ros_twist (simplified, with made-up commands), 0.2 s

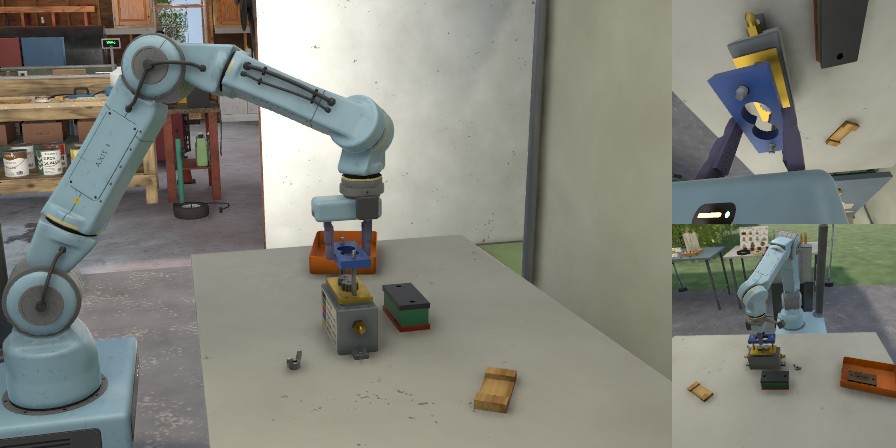R 564 -109 950, 1 1 -100, 100 -1 0, 47. Camera 284 -1227 1292, 20 95 -25, 98 -21 -2

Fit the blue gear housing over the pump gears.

twist: {linear: {x: 0.002, y: 0.000, z: -0.074}, angular: {x: 0.00, y: 0.00, z: 0.00}}
gripper: {position: 0.037}
